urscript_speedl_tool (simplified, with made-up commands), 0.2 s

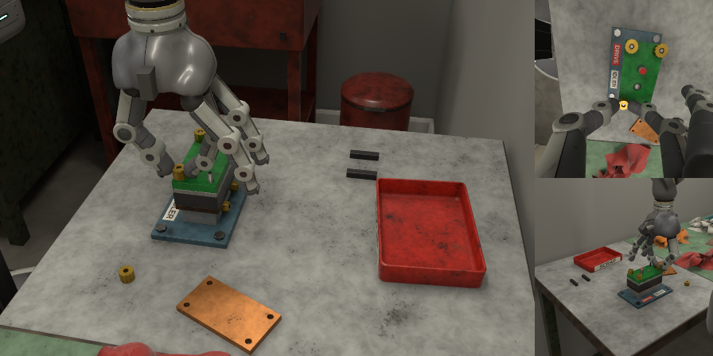R -120 406 574, 0 100 -1, 99 0 -14, 11, tips 0 -19 175, 30 97 175, 0 15 177, -30 94 176. Base. Camera 512, -2 60 80, 100 3 0

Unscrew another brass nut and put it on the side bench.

speedl(in_tool([0.002, 0.001, -0.002, 0.03, 0.00, -2.14]), a=5)
rq_move(255)
set_thumb([0.000, 0.000, 0.000])
set_index([0.000, -0.006, -0.001])
set_middle([0.000, 0.012, 0.005])
set_ring([0.000, 0.000, 0.000])
set_base([0.000, 0.000, 0.00])
